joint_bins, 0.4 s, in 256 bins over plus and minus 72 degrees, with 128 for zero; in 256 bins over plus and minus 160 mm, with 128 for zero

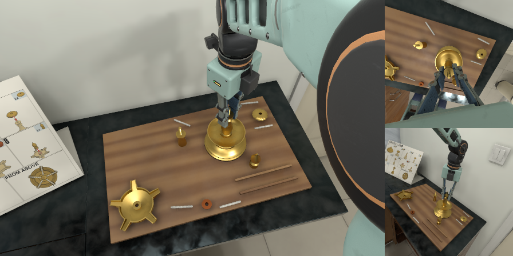R joints -3 31 -4 91 2 58 142, 563 4 147, 1 0 -100, 60 -80 0, 24. Torso joints 338. Base. Camera 206 119 657, 55 -4 -83, -14 -99 -5

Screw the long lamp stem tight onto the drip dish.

123 128 121 128 132 128 171 67 128 128 128 128
